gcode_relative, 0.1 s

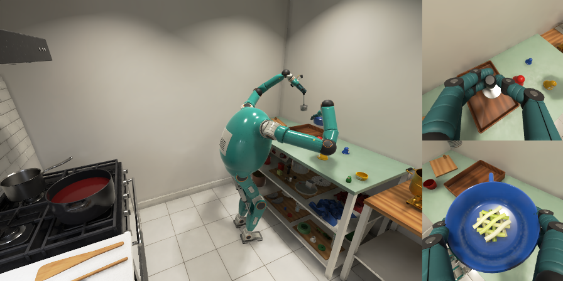R 497 -162 306, 49 59 -64, 76 -65 -1, 123, tips 0 -74 145, 12 68 146, -12 65 147. L 614 245 436, 67 -33 -67, -44 -90 0, 5, tips 0 10 144, 12 -7 145, -12 -16 146. Base. Camera -602 -1354 795, 19 89 -40, 97 -22 -4

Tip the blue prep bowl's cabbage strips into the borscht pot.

T1 G91 G1 X0.0 Y0.0 Z0.0 A0.0 B0.0 C0.0 S107.7
T2 G91 G1 X0.0 Y0.0 Z0.0 A0.0 B0.0 C0.0 S0.0
